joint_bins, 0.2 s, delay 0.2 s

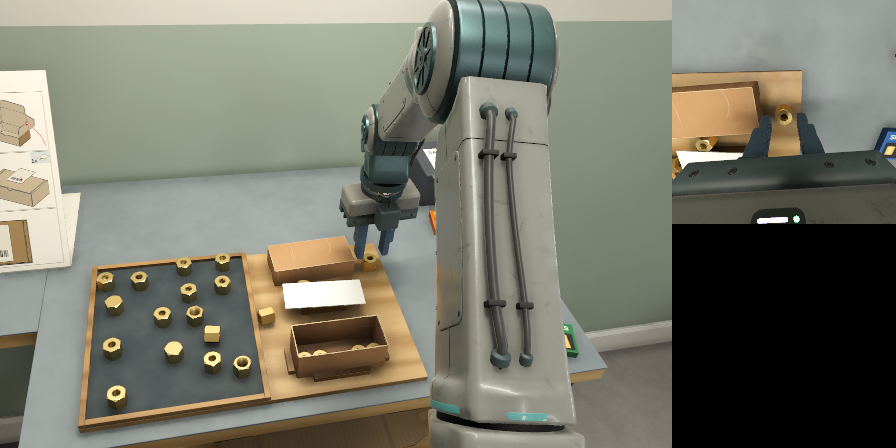R joints 14 49 3 87 -4 43 -12, 628 -122 852, 0 0 -100, 4 -100 0, 31. Torso joints 534. Base. Camera -36 171 1509, 72 -25 -65, -25 -96 9

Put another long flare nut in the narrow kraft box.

128 129 128 128 128 127 128 72 128 128 128 128
